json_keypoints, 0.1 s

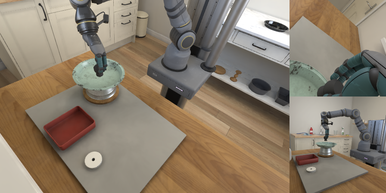R 492 -99 193, 0 0 -100, 38 92 0, 25, tips 12 19 104, 18 55 105, 3 59 105. Base. Camera 786 279 555, -59 -35 -73, -61 78 12
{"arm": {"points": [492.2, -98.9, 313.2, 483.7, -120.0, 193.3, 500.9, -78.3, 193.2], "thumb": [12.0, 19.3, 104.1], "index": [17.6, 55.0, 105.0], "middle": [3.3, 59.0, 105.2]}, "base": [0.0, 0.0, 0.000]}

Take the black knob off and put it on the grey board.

{"arm": {"points": [526.4, -44.0, 297.9, 521.1, -58.3, 178.0, 532.1, -30.3, 177.9], "thumb": [13.2, 30.7, 101.4], "index": [17.2, 48.7, 103.3], "middle": [3.6, 53.6, 103.5]}, "base": [0.1, 0.1, 0.000]}
